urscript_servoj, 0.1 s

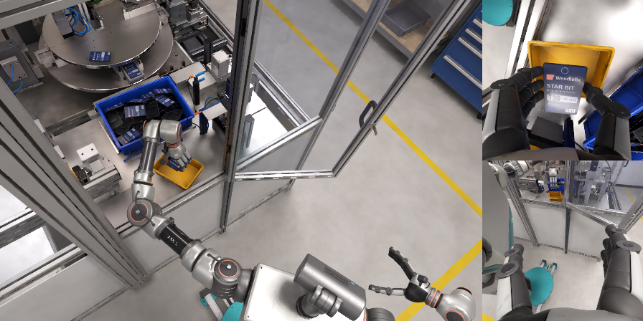R joints 148 120 -112 144 -45 68 -123, 256 -256 1273, 35 86 -37, 93 -35 7, 126, tips 0 -75 145, 23 74 147, 0 74 147, -23 74 147. L joints 66 73 -47 67 -103 108 66, 509 621 1078, -4 -4 -100, 24 97 -5, 61, tips 0 41 145, 23 -38 147, 0 -38 146, -23 -37 147. Torso joints 745. Base. Camera -148 248 2465, 48 6 -88, 29 -95 9
servoj([2.5840, 2.0904, -1.9633, 2.5103, -0.7935, 1.1940, -2.1462]) # right
rq_move(0) # right
set_thumb([0.000, -0.075, 0.145]) # right
set_index([0.023, 0.074, 0.147]) # right
set_middle([0.000, 0.074, 0.147]) # right
set_ring([-0.023, 0.074, 0.147]) # right
servoj([1.1493, 1.2664, -0.8241, 1.1651, -1.7913, 1.8852, 1.1557]) # left
rq_move(132) # left
set_thumb([0.000, 0.041, 0.145]) # left
set_index([0.023, -0.038, 0.147]) # left
set_middle([0.000, -0.038, 0.146]) # left
set_ring([-0.023, -0.037, 0.147]) # left
set_torso([0.745])
set_base([0.000, 0.000, 0.0000])

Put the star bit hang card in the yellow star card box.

servoj([2.5853, 2.1035, -1.9570, 2.5077, -0.7879, 1.2085, -2.1517]) # right
servoj([1.1486, 1.2720, -0.8223, 1.1804, -1.7861, 1.8889, 1.1661]) # left
rq_move(162) # left
set_thumb([0.000, 0.038, 0.145]) # left
set_index([0.023, -0.036, 0.147]) # left
set_middle([0.000, -0.037, 0.146]) # left
set_ring([-0.023, -0.036, 0.147]) # left
set_base([0.001, 0.002, 0.0003])
